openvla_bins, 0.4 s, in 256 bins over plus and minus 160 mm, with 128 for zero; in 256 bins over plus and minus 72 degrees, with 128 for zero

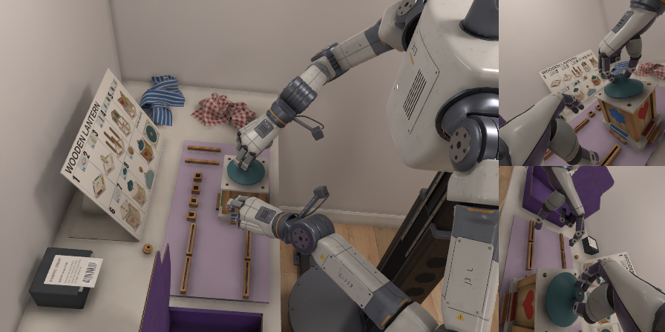R -5 -13 1121, -34 53 78, -66 45 -60, 21, tips 15 27 124, 24 63 125, 6 63 125, -10 40 62, -20 38 55. L 3 126 1040, -23 30 93, 83 55 3, 82, tips 15 2 124, 24 -95 125, 7 -95 125, -10 -40 66, -21 -39 60. Base. Camera 997, 8 -69 -72

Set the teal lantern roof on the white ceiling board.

128 132 133 128 128 128 17 128 128 128 128 128 128 128 128 128 128 128 128 128 128 128 128 128 128 128 128 128 217 128 128 128 128 128 128 128 128 128 128 128 128 128 128 128 128 128 128
